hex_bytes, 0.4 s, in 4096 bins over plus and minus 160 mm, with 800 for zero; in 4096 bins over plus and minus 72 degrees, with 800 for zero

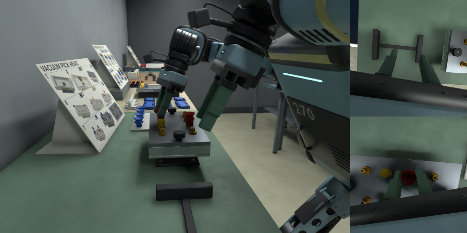R -45 183 699, -34 93 -14, -37 0 93, 28. L 52 113 389, -42 91 2, 3 -1 100, 46. Base. Camera 309, 0 28 96, 100 0 0

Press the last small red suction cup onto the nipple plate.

8008008007FE7FC7FEA46800800800800800800947800800800
